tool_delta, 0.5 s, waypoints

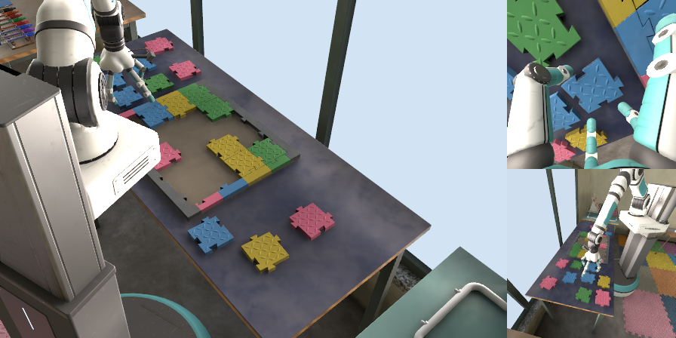R -370 906 1259, 0 100 0, -78 0 -62, 97, tips 0 -57 147, 112 -37 129, 33 46 146, -33 46 146, -113 -37 129. Base. Camera 938, 2 70 71, 100 -3 0

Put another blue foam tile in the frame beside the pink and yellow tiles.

R500500516499500501487t500507500i500500500m496494500r504494500l500500501 B500501500
